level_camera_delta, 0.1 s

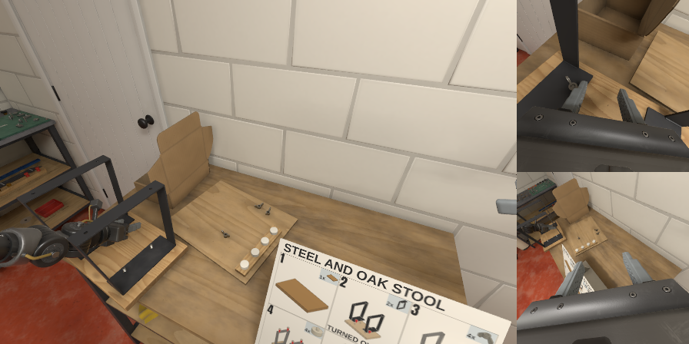R 391 257 280, -47 57 67, 82 0 57, 70. L -447 664 581, 16 61 78, 98 0 -21, 56. Base. Camera 727, 0 60 80, 100 0 0

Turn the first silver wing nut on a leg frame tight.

R499500501 L474503490499500500499
